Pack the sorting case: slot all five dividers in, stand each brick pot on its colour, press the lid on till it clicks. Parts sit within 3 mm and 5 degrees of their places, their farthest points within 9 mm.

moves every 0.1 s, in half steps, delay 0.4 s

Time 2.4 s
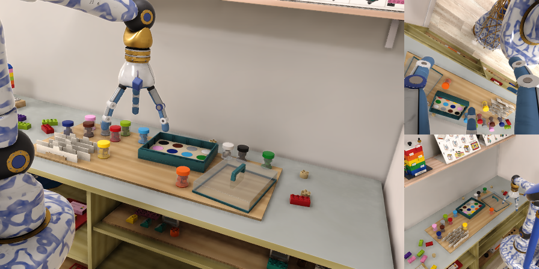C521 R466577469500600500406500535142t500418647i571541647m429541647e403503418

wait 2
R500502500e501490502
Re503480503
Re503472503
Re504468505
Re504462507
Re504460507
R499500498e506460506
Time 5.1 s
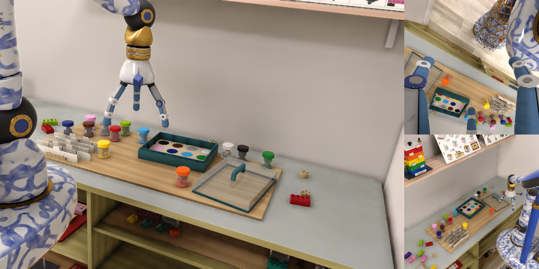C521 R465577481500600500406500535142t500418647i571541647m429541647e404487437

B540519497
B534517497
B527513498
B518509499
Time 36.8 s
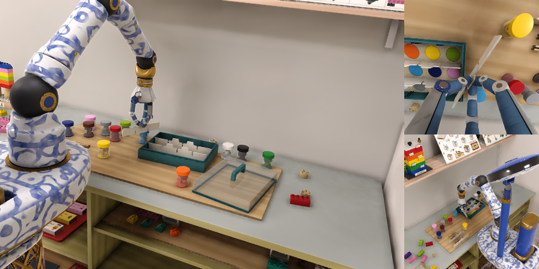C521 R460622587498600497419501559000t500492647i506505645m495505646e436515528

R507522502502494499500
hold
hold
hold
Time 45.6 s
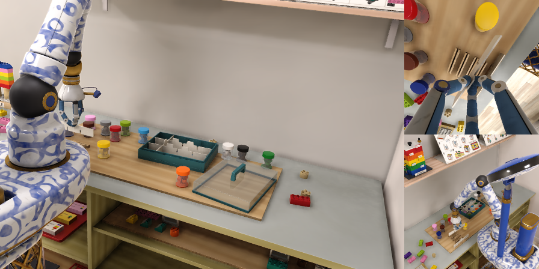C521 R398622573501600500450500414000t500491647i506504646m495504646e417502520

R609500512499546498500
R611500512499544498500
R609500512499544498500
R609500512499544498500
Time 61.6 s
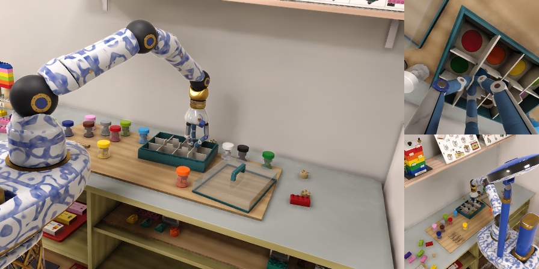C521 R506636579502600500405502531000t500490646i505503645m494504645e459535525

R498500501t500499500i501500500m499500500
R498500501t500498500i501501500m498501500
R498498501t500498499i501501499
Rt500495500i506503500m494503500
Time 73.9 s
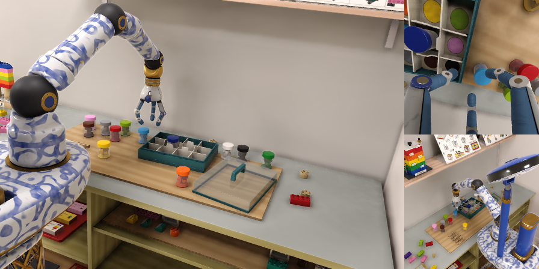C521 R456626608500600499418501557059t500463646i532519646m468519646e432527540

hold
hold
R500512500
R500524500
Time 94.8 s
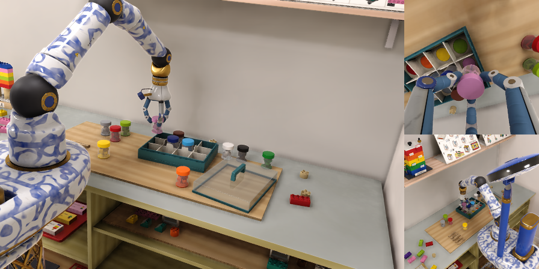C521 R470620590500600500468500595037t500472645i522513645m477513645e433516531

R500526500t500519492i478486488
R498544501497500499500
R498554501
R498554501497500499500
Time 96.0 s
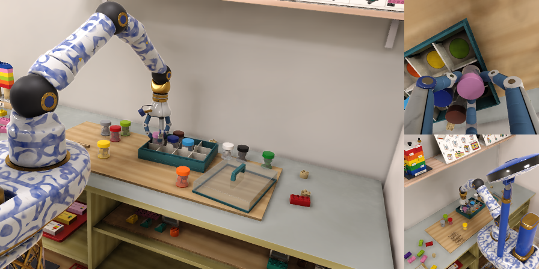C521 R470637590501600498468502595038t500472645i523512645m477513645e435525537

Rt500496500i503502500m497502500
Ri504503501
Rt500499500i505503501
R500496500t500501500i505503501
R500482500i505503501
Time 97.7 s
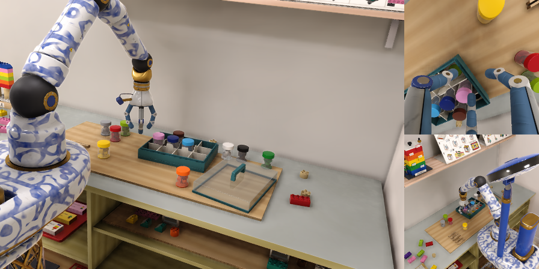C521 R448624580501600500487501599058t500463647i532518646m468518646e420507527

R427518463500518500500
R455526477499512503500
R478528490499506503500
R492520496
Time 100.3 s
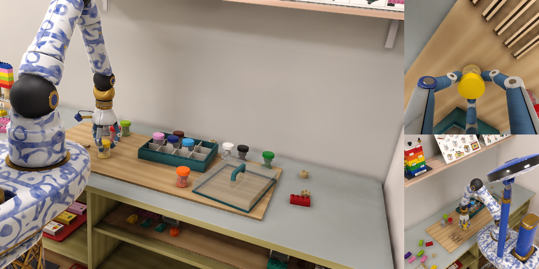C521 R422641568500600500511500599038t500473646i523513645m477513646e409507530

R535418503500502500500e494466451
R567434505500504500500
R590464506500504500500
R605488505500504500500
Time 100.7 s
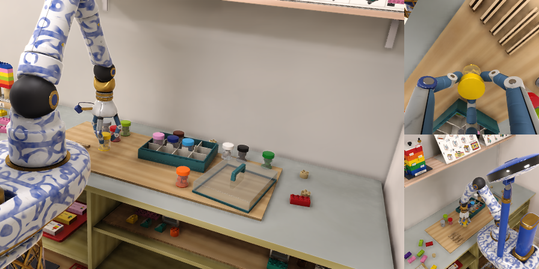C521 R423628568500600500511500599038t500473645i523513645m477513645e408500521

R609502506500504500500
R612504507499506498500
R611504505499506498500
R609502506500504500500
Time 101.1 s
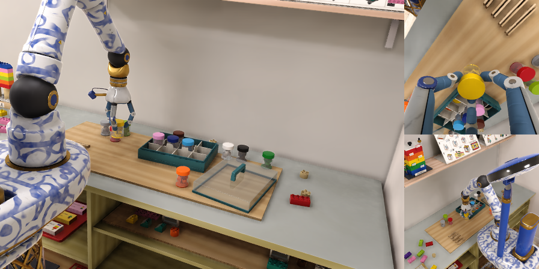C521 R440619569500600500513500599038t500473645i523513645m477513645e413499518

R603502506500504500500
R595502507501504497500
R573502505501504497500
R549502503
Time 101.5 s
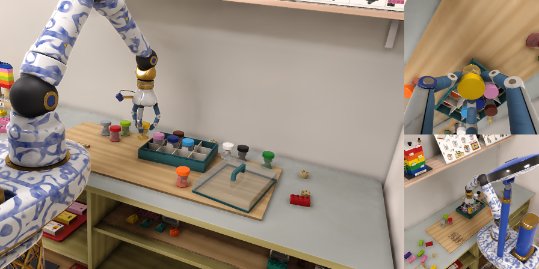C521 R463620570499600500517500599038t500473645i523513645m477513645e424505522

R523500501
hold
R500500500
R500500500
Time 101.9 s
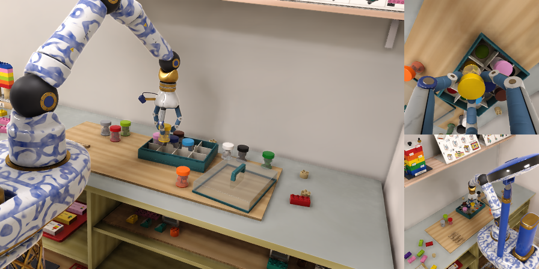C521 R479620571500600500519500598038t500473645i523513645m477513645e433510524

R500502500
R500512500
R498526501
R500542500
R499554498
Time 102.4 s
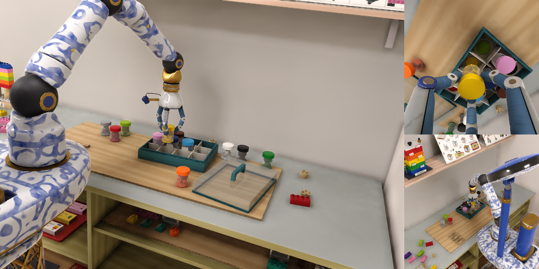C521 R480620571500600500519500598038t500473645i523513645m477513645e433510525

R499554498499500498500
R500546500
R500534500
R500524500t500511496i484492493m516491493
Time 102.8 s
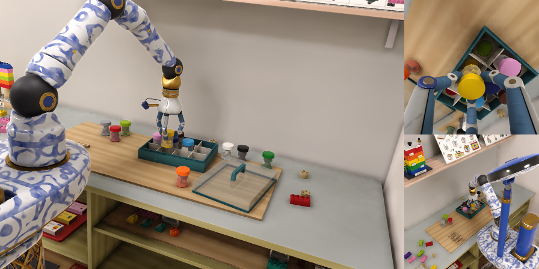C521 R480628571500600500519500598038t500473645i523513645m477513645e435514527

R500514500t500504499i494497498m506497498
Rt500499500i501500500m499500500
Rt500499500i501501500m499501500
Rt500498500i501501500m499501500
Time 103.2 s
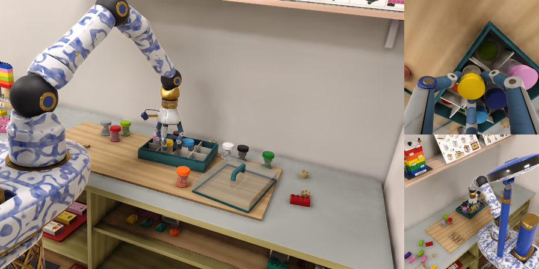C521 R480636571501600499519500598038t500473645i523513645m477513645e437518530

Rt500498500i502501500m499501500
Rt500495500i504502500m496502500
Rt500493500i505503500m495503500
Rt500493501i504502501
R500498500t500497501
R500482500i502501501m498501501
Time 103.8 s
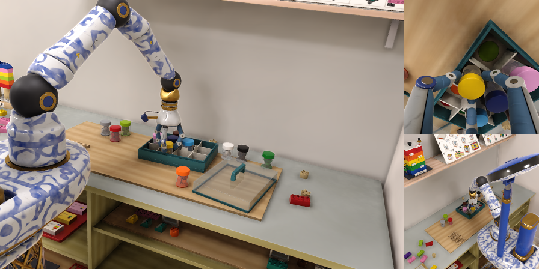C521 R480637571501600500519500598044t500470646i526515645m474515646e437518530

R499464498t500501500
R501448496
R506444487500502500500t500499500i502501500m499501500
R519458456499504503500
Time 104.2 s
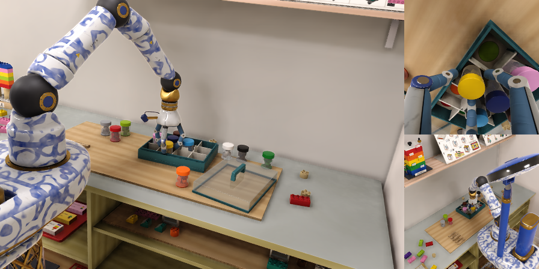C521 R480637571501600500519500598055t500463647i530517646m470518646e437518530

R531476422497504505500
R539490401500504506500
R541498396500506506500
R543500393497506505500
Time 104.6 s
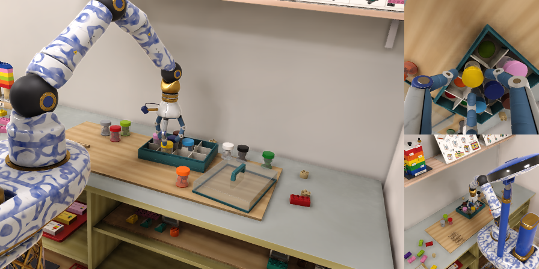C521 R481626569501600500520500598057t500464647i532518647m468518647e435512525

R541500396497506505500e524494465
R539506401497506505500
R534514413497504505500
R524524439499504503500
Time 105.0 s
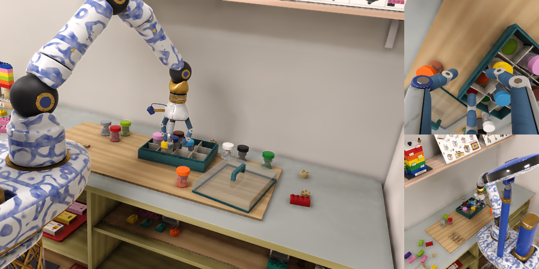C521 R489625548497600500524501597059t500463647i532519647m468519647e441508514

R513528468
R503520489
hold
hold
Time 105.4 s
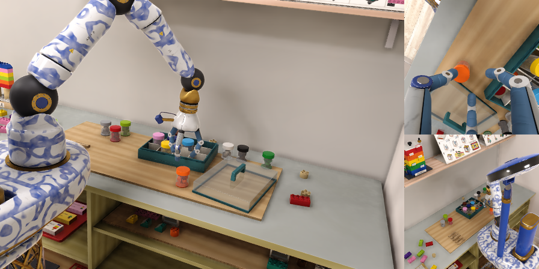C521 R497627528493600499527503596059t500463647i533519647m468519647e447508509

hold
R502518499
R502536499
R504544499
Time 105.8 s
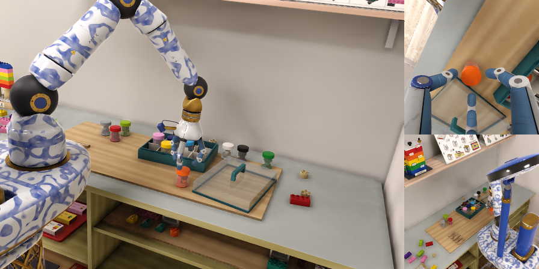C521 R498630526493600499528503596059t500463647i533519647m468519647e448509509

R502538499t500503500i498499500m502498500
R500526500500500500500t500505500i496498500m504497500
R501514502
Ri497498499m503498499
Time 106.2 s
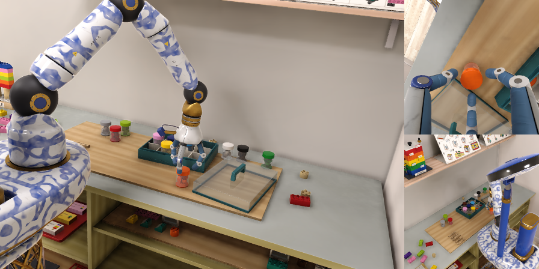C521 R498636526493600498528503596059t500463647i533519647m468519647e451513510

Rt500509497i489493496m511493496
Rt500503500i496498500m503498500
Rt500504500m503499501
Rt500503500i497498500m504498500
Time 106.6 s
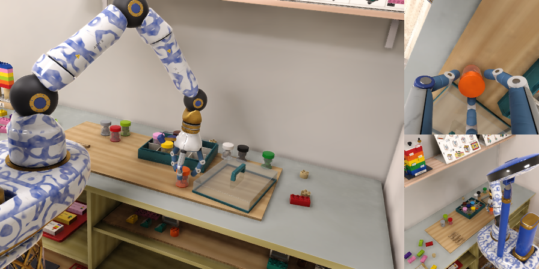C521 R499640526493600498528504596050t500468647i529517646m471516647e453515511

Rt500512495i485491493m516491493
Rt500519491i475485486m525486486
Ri476486487
R499496498t500517493i477487489m522487488
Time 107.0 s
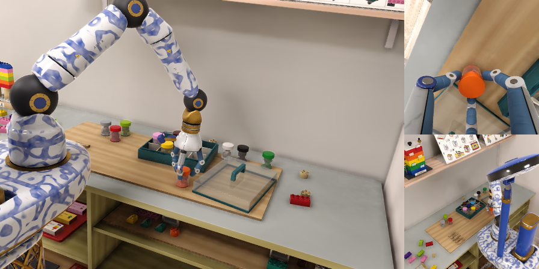C521 R499640526493600498528503596043t500471646i526515646m475514646e453515511

R499484498t500518493i476486488m523486487
R500466500m524486487
R501442502t500518492
R500424506
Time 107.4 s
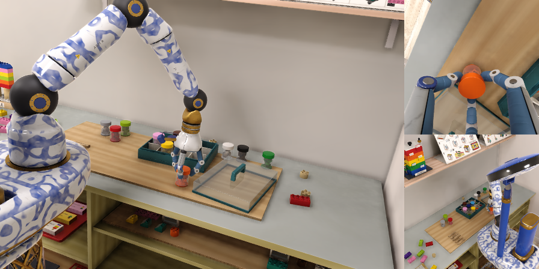C521 R499640526493600498528503596038t500473645i524514645m477513645e453515511

R498420526500504500500
R498430551500506500500
R496456577498510501500
R493482593499512503500
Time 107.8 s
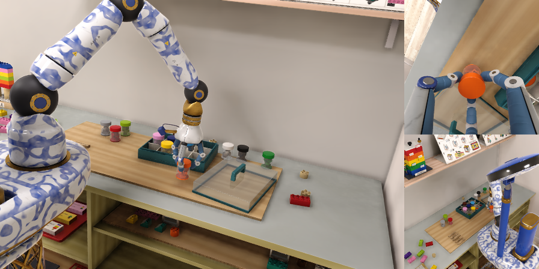C521 R499629526494600499528503596038t500473645i524514645m477513645e448509508

R493500601500512500500
R493504599502512499500
R493504593502512499500
R493504582500510500500
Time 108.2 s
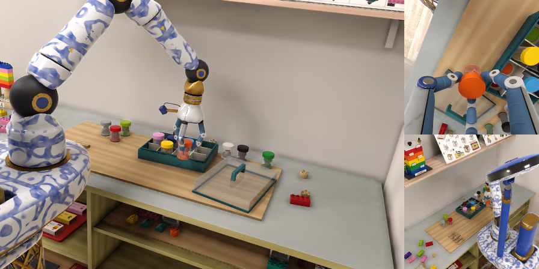C521 R497619541493600498534504594038t500473645i524514645m477513645e443508513

R496502565500508500500
R497502543
R499500522502502499500t500517493i477487488m523487487
hold
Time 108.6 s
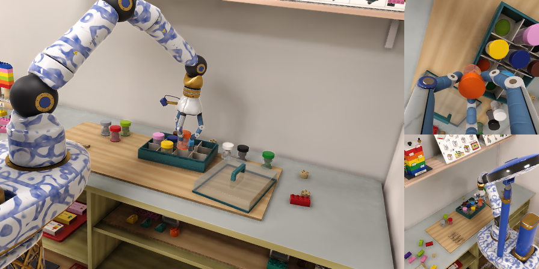C521 R496619560493600499542504591038t500473645i524514645m477513645e443515522

hold
hold
R499512498502500499500
R499528498501500497500
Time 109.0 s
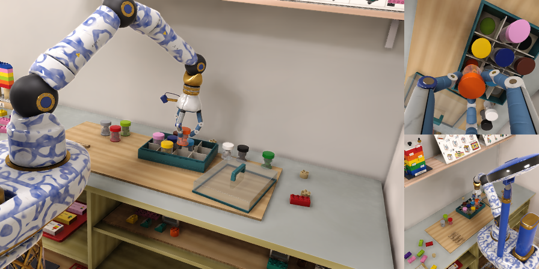C521 R495620566493600499544504590038t500473645i524514645m477513645e443517525

R499544498501500496500
R499554498500500494500
R497554499500500494500
R497548499500500494500
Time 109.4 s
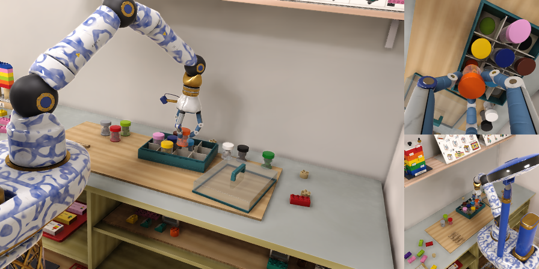C521 R495622566494600500544503590038t500473645i524514645m477513645e443518525

R499536498
R500524500t500513495i482490492m518490491
R500512500t500504499i494496498m507496498
R500506500t500499500i501500500m499500500
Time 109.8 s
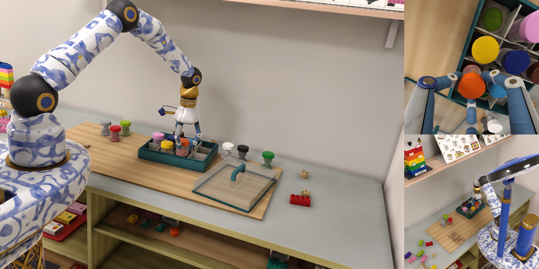C521 R495633566498600500544501590038t500473645i524514645m477513645e444522528

Rt500499500i501501500m499501500
Rt500498500i501501500m499501500
Rt500498500i501501500m498501500
Rt500496500i503502500m497502500
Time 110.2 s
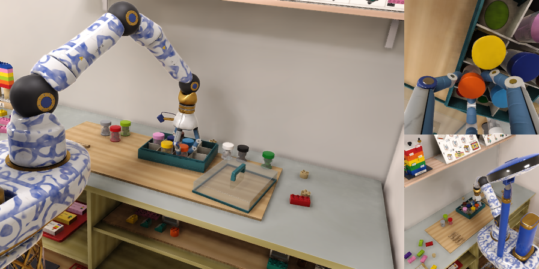C521 R495637566498600500544501590041t500472645i525514645m476514646e445523529

hold
Rt500497500m497502500
R500498500t500497501i502501501m497502501
R500484500i502501501m497502501
R500468500t500498501
R498452501
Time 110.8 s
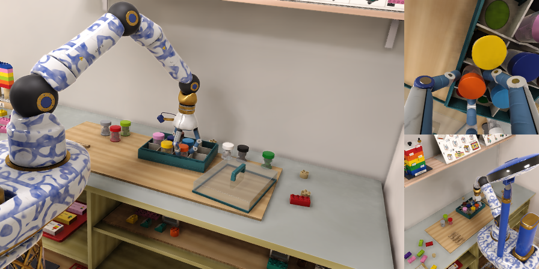C521 R495637566498600500544501590048t500468646i528516645m473516646e445523529

R494446506500498500500t500498500i502501500m498501500
R473458526500492500500t500498500m498501500
R449474549500486500500t500498500i502501500
R432488567500482500500e456498527
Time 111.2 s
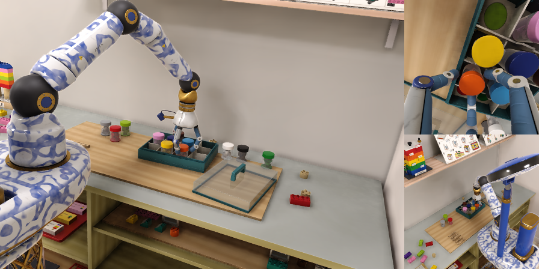C521 R495633566499600500544501590054t500465647i530517646m470518646e444520527

R425496573500480500500e456504532
R423500574500478500500
R423500574500478500500
R421500574500478500500
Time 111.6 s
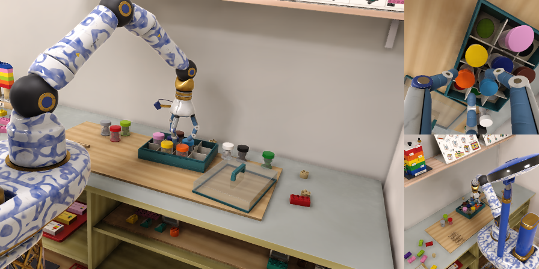C521 R488625573499600500538501593058t500463647i532518646m468519647e437517529

R423500574500480500500
R423500572502480499500
R423500574502478499500
R423500574500478500500
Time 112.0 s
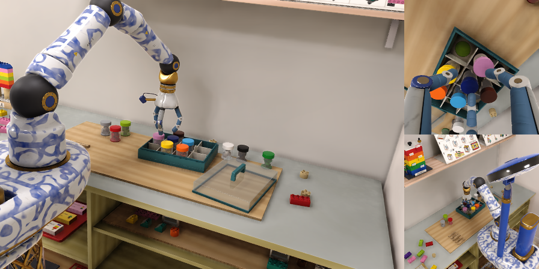C521 R472625589499600499523501597058t500463647i532518646m468519647e429519536

R423500574500478500500
R423500574502480499500
R425502571502480499500
R430510567503480501500
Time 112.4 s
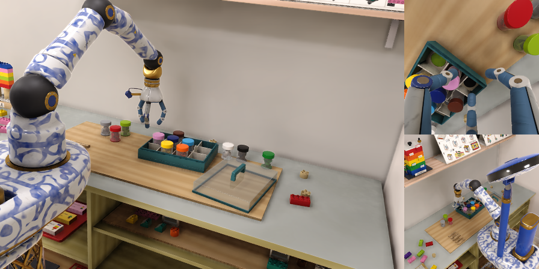C521 R455625604500600499507501600058t500463647i532518646m468519647e422524542

R438518561503482501500
R457526542502488499500
R477530520500494500500
R492522507
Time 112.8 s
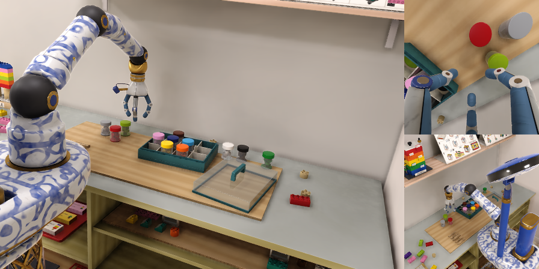C521 R439625619500600499492501600058t500463647i532518646m468519647e416533549

hold
hold
R502498499
hold
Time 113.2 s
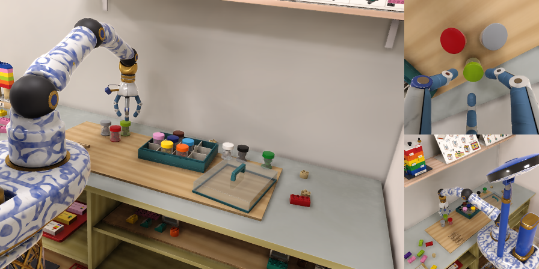C521 R431630627500600499485501599058t500463647i532519646m468519647e414541553

hold
R497516499
R495534497
R495542497
